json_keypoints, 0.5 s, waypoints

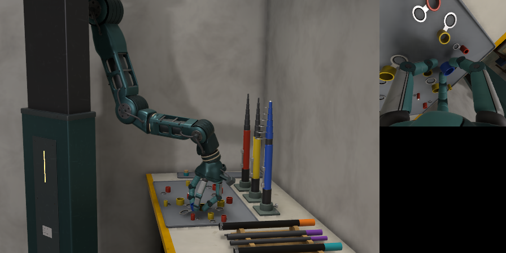R 144 -360 31, -24 20 -95, -73 61 31, 29, tips 0 -21 151, 20 12 152, -20 12 152. Base. Camera -1062 -1232 548, 79 59 -17, 61 -80 1
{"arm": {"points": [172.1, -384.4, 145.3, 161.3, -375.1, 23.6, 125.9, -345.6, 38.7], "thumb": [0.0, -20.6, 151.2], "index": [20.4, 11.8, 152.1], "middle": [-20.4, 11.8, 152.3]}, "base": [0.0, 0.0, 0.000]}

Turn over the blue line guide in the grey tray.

{"arm": {"points": [149.4, -365.1, 142.2, 160.4, -374.4, 21.9, 135.0, -352.9, 22.6], "index": [17.4, 10.8, 151.1], "middle": [-17.4, 10.8, 151.3]}, "base": [0.1, 0.0, -0.001]}
